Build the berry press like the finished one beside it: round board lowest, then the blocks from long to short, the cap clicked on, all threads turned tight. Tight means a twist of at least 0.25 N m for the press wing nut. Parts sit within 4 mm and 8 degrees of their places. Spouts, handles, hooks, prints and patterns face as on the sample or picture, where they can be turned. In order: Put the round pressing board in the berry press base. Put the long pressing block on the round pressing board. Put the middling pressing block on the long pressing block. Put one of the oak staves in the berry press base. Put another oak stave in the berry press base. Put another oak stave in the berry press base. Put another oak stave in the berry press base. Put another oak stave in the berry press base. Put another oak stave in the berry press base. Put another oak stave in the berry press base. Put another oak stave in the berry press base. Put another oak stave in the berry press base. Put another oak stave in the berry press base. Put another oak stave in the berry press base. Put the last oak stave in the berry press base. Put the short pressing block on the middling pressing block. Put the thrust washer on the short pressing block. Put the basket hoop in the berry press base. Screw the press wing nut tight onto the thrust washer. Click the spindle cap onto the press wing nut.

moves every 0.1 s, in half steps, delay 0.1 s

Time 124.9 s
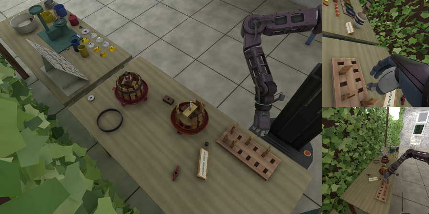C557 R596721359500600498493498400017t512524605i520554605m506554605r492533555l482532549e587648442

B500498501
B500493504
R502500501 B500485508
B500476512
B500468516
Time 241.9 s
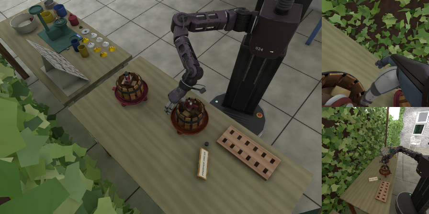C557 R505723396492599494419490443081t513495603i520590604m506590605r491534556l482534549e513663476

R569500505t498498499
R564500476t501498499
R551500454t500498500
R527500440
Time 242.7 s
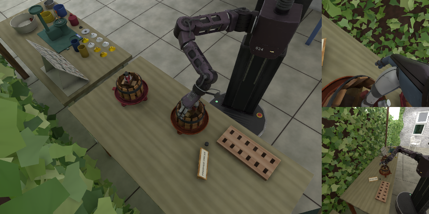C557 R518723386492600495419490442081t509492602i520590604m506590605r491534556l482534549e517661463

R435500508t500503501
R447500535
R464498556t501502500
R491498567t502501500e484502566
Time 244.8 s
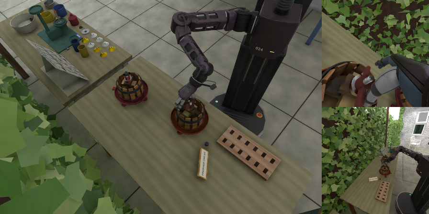C557 R516723399492599494419490442081t509494603i520590604m506590605r491534556l482534549e513662476

Rt503499500
Rt500499500
R506500495t501499500
R517500485
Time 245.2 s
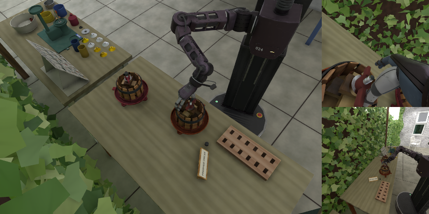C557 R516723399492599494419490442081t509494603i520590604m506590605r491534556l482534549e513662476

R525500471
R523500454t503500500
R511500443t502500500e516492444
R492500438t503500500e515492451
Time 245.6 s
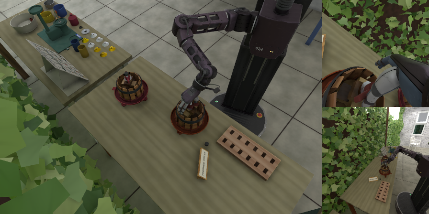C557 R520723392492600494419490442081t508493602i520590604m506590605r491534556l482534549e515662469

R472500448t501501500
R454500465t503502501
R443498486t500503501
R440498509t500503501
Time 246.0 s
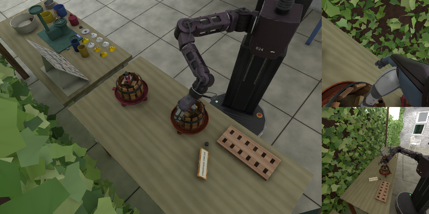C557 R513723383492600495419490442081t511491602i520590604m506590605r491534556l482534549e517662462

R447500532t500503501
R464500550t502502501
R485500559t498502500
R512500560e490496553
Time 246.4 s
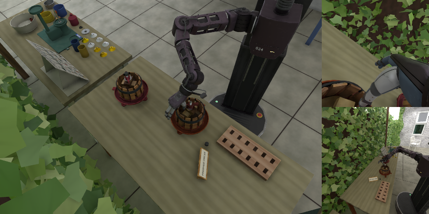C557 R504724389492599494419490443081t515493603i520590604m506590605r491534556l482534549e515663469

R526502548t497500499
R522502527t497498499
R510502510
hold
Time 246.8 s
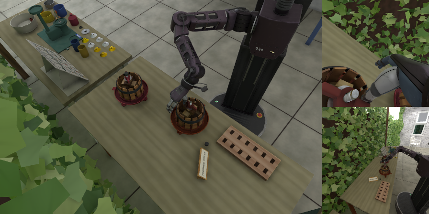C557 R506724397492599494419490443077t513500604i520590604m506590605r491534556l482534549e513663477

Rt499494499
Rt501494499
R506502505t497494499
R511502506
R514502508t499493498
R515502509t497493498
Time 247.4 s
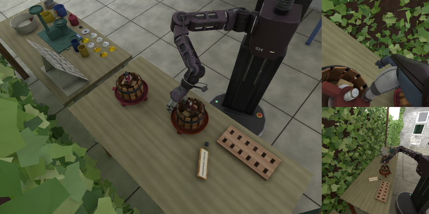C557 R507724397492600494419490443076t513501605i520590604m506590605r491534556l482534549e513662477

R517502511t497491498
R518504509t498489497
R521504509t501487497
R521504509
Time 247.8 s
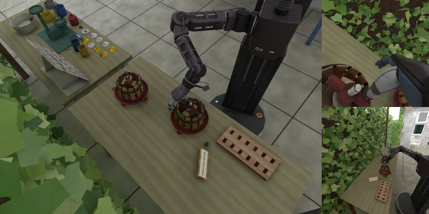C557 R508723398492599494418490443072t512506605i520590604m506590605r491534556l482534549e513663478

R505496504500500500500t498484497
Rt499482497
Rt501482497
R507500501t500485497
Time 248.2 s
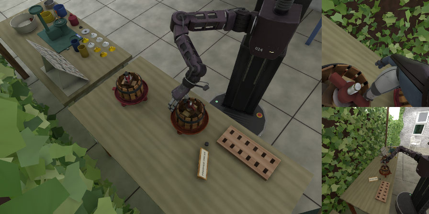C557 R508723398492600495418491443074t512504604i520590604m506590605r491534556l482534549e513663478

hold
Rt498486496
Rt497487496
Rt498486496
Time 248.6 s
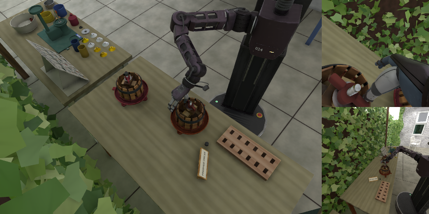C557 R508723398492600494418490443075t511502604i520590604m506590605r491534556l482534549e513663478

R512498507
R515498509
R515500509
R517500508t499483496
R517500508t500481496
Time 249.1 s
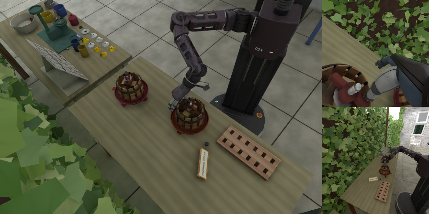C557 R508723398492600494418490444073t511504604i520590604m506590605r491534556l482534549e513663478

Rt498480495
Rt498479494
Rt498478494
Rt498477493
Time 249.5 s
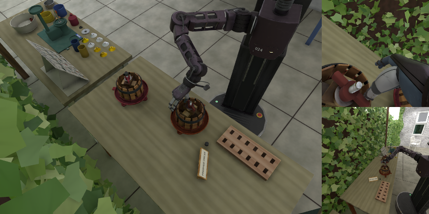C557 R509723399492600494418490444072t511505604i520590604m506590605r491534556l482534549e513663478

Rt498476493
R512500507t499476493
Rt498475492
Rt499474491
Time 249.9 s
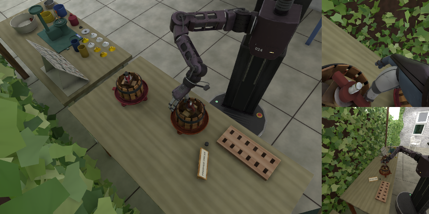C557 R509723399492600494418490444075t510503604i520590604m506590605r491534556l482534549e513663478

Rt498475490
Rt498473489
Rt497471488
R508498503t500494499i500488501m499489501l501499501
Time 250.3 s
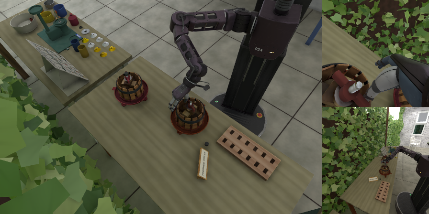C557 R509723399492599494418490444076t510501605i520590604m506590605r491534556l482534549e513663478

R495498494t502502499i500485501m499487500
R485494483500498500500t502504499i500487500m500487500
R480490474t502504500i500489500m500488500
R484484472t501503499i500489500m500488500
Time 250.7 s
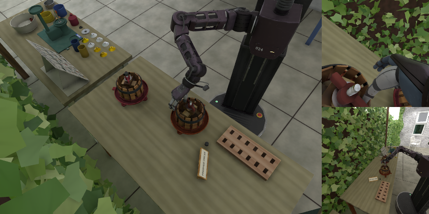C557 R507723398492599494418490443062t511502605i520575605m505578605r491534556l482533550e513663477

R492464481t501503498i500495500m500489500
R500452474500502500500t500508499i500495500m500495500
R504464440501504498500t501500500i500499500m500499500e518476438
R513490404502506497500t500506500i500494499m500497499r500500499l500500499e531482398
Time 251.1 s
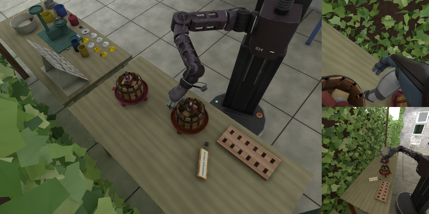C557 R505717393492599494418490443045t513508604i520567605m505565605r491534556l482533550e514660474

R533520389504508495500i500499500m500499500r501500500l500500501
R554542398504510495500r501500500l500500501
R572556417502510497500t500503500i500499500m500499500r500501500l500500501
R585564436501510496500t500509499i500495499m500495499r499500498l500500498
